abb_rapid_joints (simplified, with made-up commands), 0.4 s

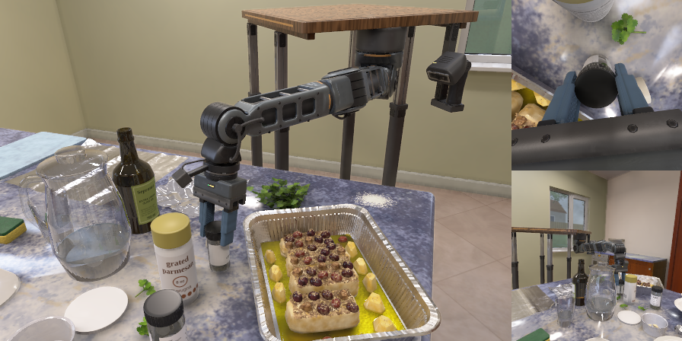R joints 37 100 106 34 74 78 -17, 792 -627 87, 11 -16 -98, -79 -62 1, 45. Torso joints 274. Camera 1432 -698 528, -88 22 -43, 26 97 -4
MoveAbsJ [36.7,99.8,105.7,33.6,74.4,78.4,-17.3], v10, fine, tool0;
g_MoveTo 44.5;
Set_torso [274.3];

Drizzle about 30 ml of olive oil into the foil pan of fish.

MoveAbsJ [36.9,99.5,105.9,33.4,74.7,78.2,-17.2], v10, fine, tool0;
g_MoveTo 39.7;
